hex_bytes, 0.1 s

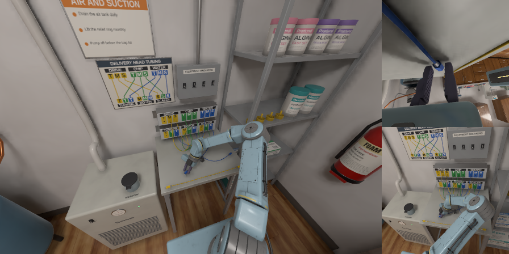R -18 715 487, -36 84 -40, 75 0 -67, 22. Camera 734, 0 59 80, 100 0 0

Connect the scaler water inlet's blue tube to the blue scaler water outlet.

800800800800800800FE4
